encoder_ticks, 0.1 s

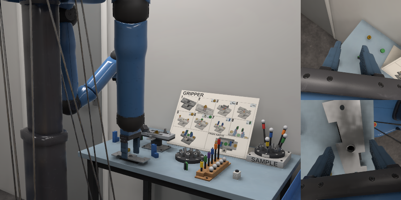R joints -52 4 90 0 -94 -53, 317 83 34, 0 0 -100, -97 -26 0, 76. L joints 0 -4 136 -29 -95 -150, 467 325 296, 52 48 -70, 68 -73 0, 41. Torso joints 817. Base. Camera -596 -1072 549, 65 73 -18, 75 -66 1
1462,2094,3072,2050,977,1440,76,2052,2003,3601,1719,963,343,41,817,0,0,2048

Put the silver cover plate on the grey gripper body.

1462,2094,3057,2050,994,1440,76,2051,2003,3601,1718,963,343,41,817,0,0,2048
